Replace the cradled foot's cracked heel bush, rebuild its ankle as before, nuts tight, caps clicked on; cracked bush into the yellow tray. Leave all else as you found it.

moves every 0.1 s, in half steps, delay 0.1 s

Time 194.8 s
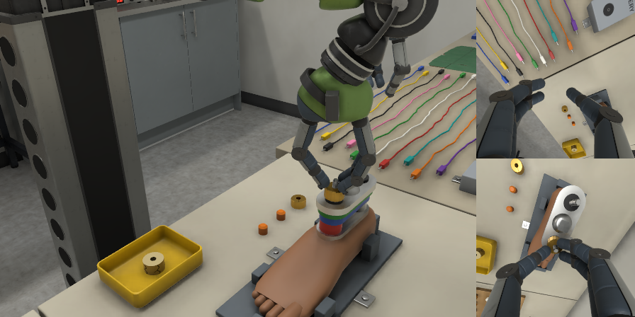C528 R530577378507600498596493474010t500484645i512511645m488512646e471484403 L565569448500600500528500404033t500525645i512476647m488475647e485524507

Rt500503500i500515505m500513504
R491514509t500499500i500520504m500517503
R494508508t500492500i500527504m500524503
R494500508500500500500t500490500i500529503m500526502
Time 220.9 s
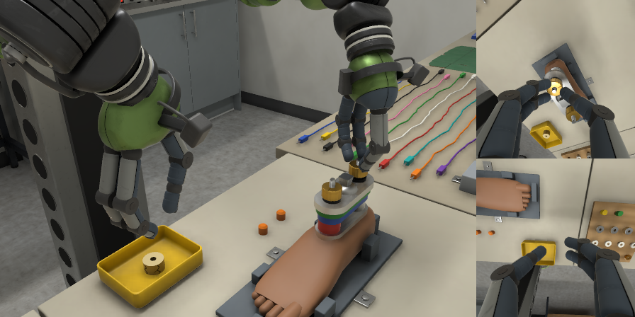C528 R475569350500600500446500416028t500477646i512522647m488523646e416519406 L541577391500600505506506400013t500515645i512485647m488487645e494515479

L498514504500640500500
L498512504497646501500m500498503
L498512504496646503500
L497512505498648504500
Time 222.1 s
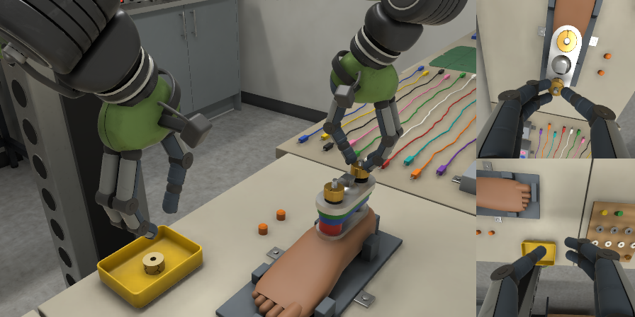C528 R475569349500600500446500416028t500477646i512522647m488523646e416519406 L542577392505600495434507575013t500516645i512485647m488488645e510488450

L495514511503636504500t500498500
L493514510503596504500m500490505
L492514512
L493514510504518502500t500497500m500489505
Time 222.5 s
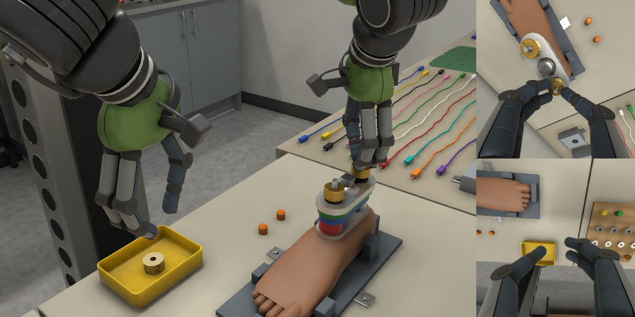C528 R475569349500600500446500416028t500477646i512522647m488523646e416520406 L542577392502600493489507599012t500516646i512485647m488488646e505490450

Lm500488505
hold
Lm500487504
L494516508501530503500
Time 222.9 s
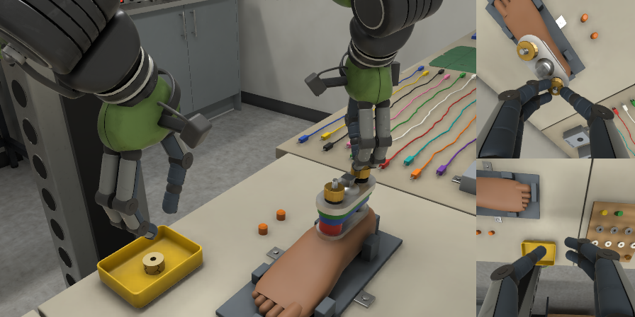C528 R475569349500600500446500416028t500477646i512522647m488523646e416519406 L542577392502600494491506599012t500515646i512485647m488488646e505490450

L496516507501576503500m500487504
L496516507503616504500
L496514507503636504500m500487505
L495514504504644502500t500499499m500486505
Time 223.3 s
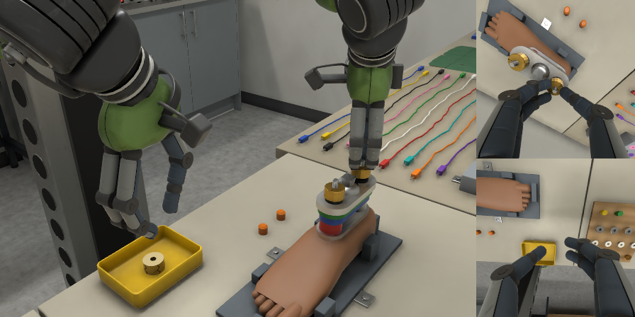C528 R475569350500600500446500416028t500477646i512522647m488523646e416520406 L542577392499600493542507591012t500515646i512485647m488487646e500498455

L495516504504646500500
L495516504504646500500
L495514504504646500500m500485505
L496514503503646499500t500501500m500490503
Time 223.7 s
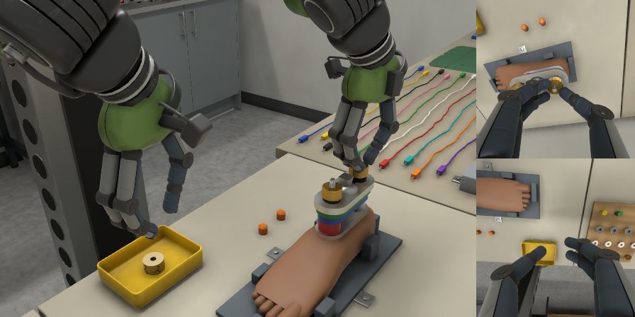C528 R475569349500600500446500416028t500477646i512522647m488523646e416520406 L542577391495600497595506530015t500513644i512484647m488479650e493509466

L495512504503646499500m500503499
L495512504501644498500t500502501i500503499m500503498
L495512504500642500500t500503502m500505498
L497506505498616499500t500506502i500501499m500503498
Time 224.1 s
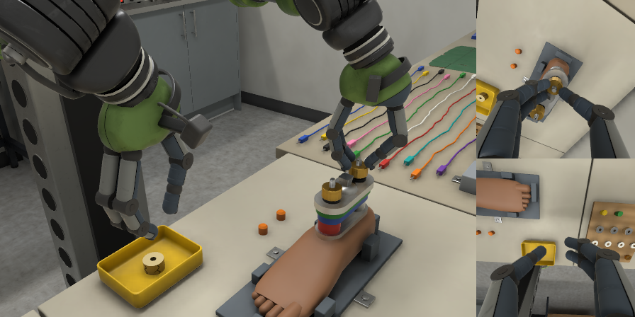C528 R475569349500600500446500416028t500477646i512522647m488523646e416520406 L541577391495600503586506450014t500514644i512484647m488482648e491515476

L499496506498572499500
L501490507498510499500t500507502
L502490505498446499500
L500492504500396500500t500501500i500499501
